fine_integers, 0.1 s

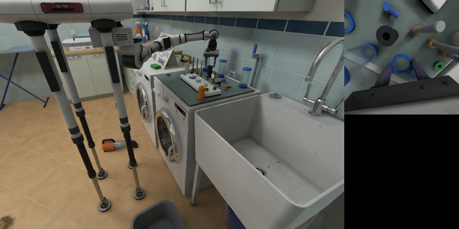R 857 93 932, 0 0 -100, -75 66 0, 53. Base. Camera 78 -1023 1307, 31 78 -53, 93 -38 -1
85681,9326,93219,12937,-28614,-41,5280,0,0,0

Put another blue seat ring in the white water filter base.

83714,7289,97019,12812,-28670,-41,4294,-8,-1,0
